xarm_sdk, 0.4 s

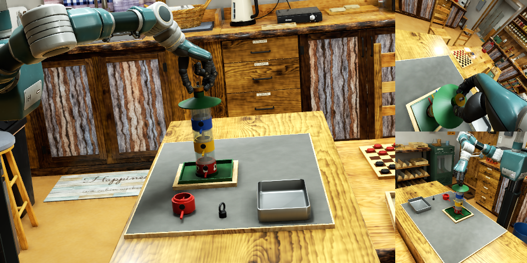R 580 -19 270, 0 0 -100, 86 51 0, 26, tips 14 26 124, 24 67 125, 6 67 125, -9 41 57, -22 41 52. Base. Camera 791 -1610 644, -13 95 -30, 99 11 -10
arm.set_servo_cartesian([580.1, -18.7, 270.1, -179.8, -0.1, 120.6])
arm.set_gripper_position(230)
arm.move_thumb(14.4, 25.9, 124.4)
arm.move_index(23.8, 66.7, 125.3)
arm.move_middle(6.3, 67.0, 125.4)
arm.move_ring(-9.5, 40.7, 57.4)
arm.move_little(-21.6, 40.6, 51.8)
base.move(0.0, 0.0, 0.0)

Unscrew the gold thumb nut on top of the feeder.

arm.set_servo_cartesian([580.9, -18.7, 270.9, -180.2, -0.1, 129.8])
arm.set_gripper_position(271)
arm.move_thumb(14.4, 24.0, 123.5)
arm.move_index(24.1, 69.8, 125.2)
arm.move_middle(6.3, 70.4, 124.7)
arm.move_ring(-9.5, 39.8, 57.6)
arm.move_little(-21.5, 40.5, 53.1)
base.move(0.0, 0.1, 0.0)
